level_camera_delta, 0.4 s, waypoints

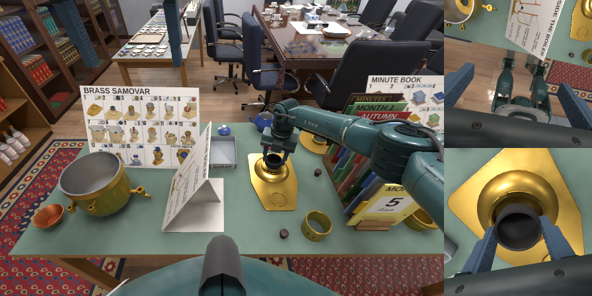R 188 543 489, 1 100 -1, 93 -1 -38, 55. L -123 106 288, 0 100 0, 100 0 0, 110. Base. Head 0 45. Camera 607, 0 70 71, 100 0 0

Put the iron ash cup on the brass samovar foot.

R500513500500500500490 L500500500 B500500500
